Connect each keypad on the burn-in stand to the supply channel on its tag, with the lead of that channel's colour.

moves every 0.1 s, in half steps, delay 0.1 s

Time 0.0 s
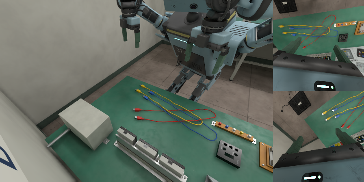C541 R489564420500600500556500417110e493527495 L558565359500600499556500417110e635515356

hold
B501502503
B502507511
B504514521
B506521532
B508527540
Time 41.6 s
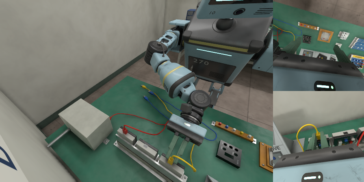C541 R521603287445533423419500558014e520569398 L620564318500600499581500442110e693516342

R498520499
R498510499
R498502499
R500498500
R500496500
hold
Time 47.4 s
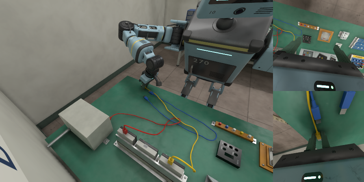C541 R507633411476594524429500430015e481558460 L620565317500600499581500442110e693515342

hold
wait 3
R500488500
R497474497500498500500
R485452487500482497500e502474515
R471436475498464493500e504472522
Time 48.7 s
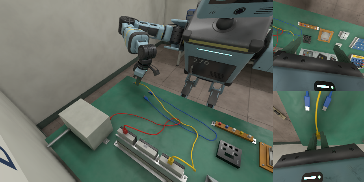C541 R495618401477597511466503406014e481552466 L620564317500600499581500442110e693515342

R438496446495440496500
R440502444496440499500
R438504443496440502500e499506489
R438508440495440503500e500504482
R438510440493442505500
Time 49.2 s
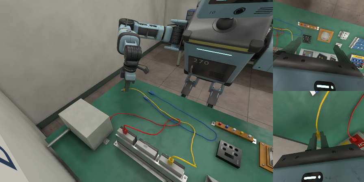C541 R479617385478597494522499402014e481555465 L620565317500600499581500442110e693515342

R437514439493442508500
R436518436495444509500
R438522435496446510500
R444524437494450510500
R454524446495462509500
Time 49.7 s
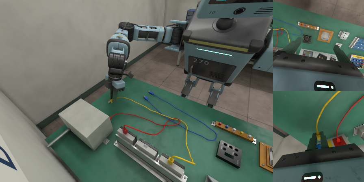C541 R461621368480596479569498427014e481559456 L620565317500600499581500442110e693515342

R465522458496474507500
R480514472
R490508484
R497502495500500500500
hold
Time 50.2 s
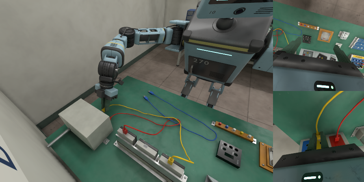C541 R453626358480594472582500443014e482564449 L620565317500600499581500442110e693515342

hold
hold
hold
R495500490501500498500
R490498481505500497500
R489500479
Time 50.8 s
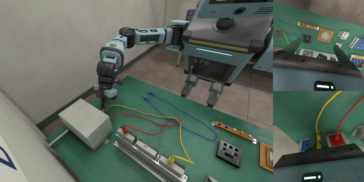C541 R452626356482595473582500443014e483564445 L620564317500600499581500442110e693515342

R490500484
R492500491
R494498492
R494500492
R494500492
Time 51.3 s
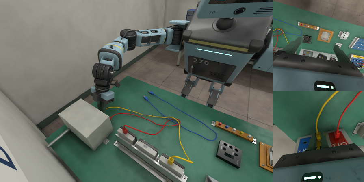C541 R450626353482595474582500443014e485565440 L620564317500600499581500442110e693515342

R495502493
hold
hold
hold
R492500491
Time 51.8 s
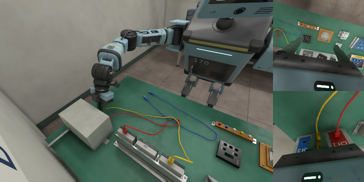C541 R450626353482595474582500443014e485565440 L620564317500600499581500442110e693515342

R489500482
R484500476
R481502473
R484502478
hold
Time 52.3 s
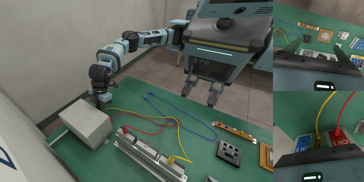C541 R449626351483596476582500442014e487566435 L620564318500600499581500442110e693515342

hold
R491502486
R495502493e495490517
R498502499
R503500503
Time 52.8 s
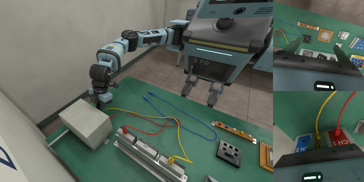C541 R449626351482595475582500443014e486565436 L620565317500600499581500442110e693515342

hold
hold
hold
R504500501498500499520
hold
R503500503500498500500
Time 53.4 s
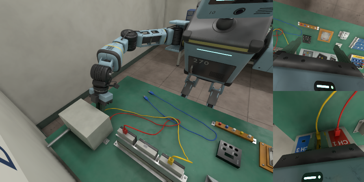C541 R449626351482595474582500442018e485564438 L620565317500600499581500442110e693515342

hold
R500492503
R503478505
R519456514501510498500
R543434530502524494500
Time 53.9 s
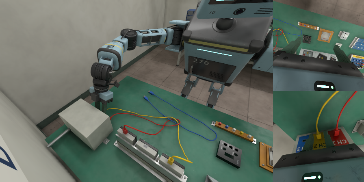C541 R449624352482595474582500443034e485563439 L620565317500600499581500442110e693515342

R562430541504538493500
R575442548505548491500
R584458550507552492500
R588472548505554494500e503464524
R589482547505556494500e505468515
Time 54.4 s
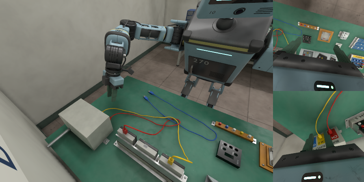C541 R466608363479597484557498418034e484553449 L620565317500600499581500442110e693515342

R589490547505558494500e506472508
R589498547505558497500
R592504547506558500500
R588510545504558501500
R586514544503558503500
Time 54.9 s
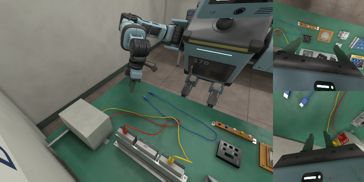C541 R491605376477597499507501400034e485545451 L620564317500600499581500442110e693515342

R586522544505558504500e512486474
R582528543505558507500e514486469
R575534542503558508500e512492468
R565542541502556510500e512500465
R550546534502548510500e508504470
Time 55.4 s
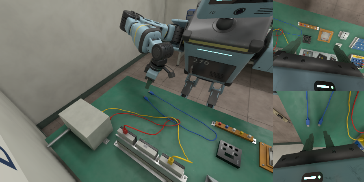C541 R513612388475596515454502411034e488542445 L620564317500600499581500442110e693515342

R531546525502534507500
R515538516502522504500
R503526508
R500512503
hold
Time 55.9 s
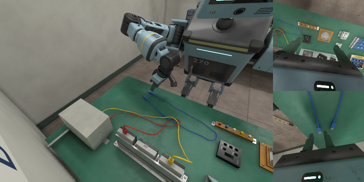C541 R521622394475594524431500428034e490545439 L620565317500600499581500442110e693515342

hold
hold
R497508500
R495518503
R492528503
R490534505
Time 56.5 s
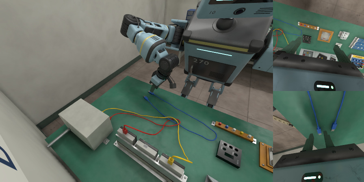C541 R520625395475594524431500428034e489546439 L620565317500600499581500442110e693515342

R489536506
R492532506498500499500
R493524505
R496518505
R499510502
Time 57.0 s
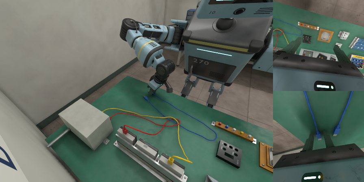C541 R518633396476594523431500428034e487552440 L620564317500600499581500442110e693515342

R499508502
R499508502500500500466
hold
hold
hold
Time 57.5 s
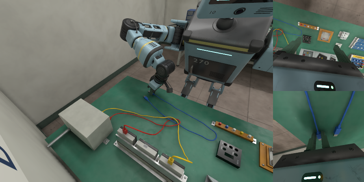C541 R518633397476594524431500428014e487552440 L620564317500600499581500442110e693515342

hold
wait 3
R495496496
R495478490497502503500e504482501
R494446473486510509500e509462505
R494422452474520514500e514450505
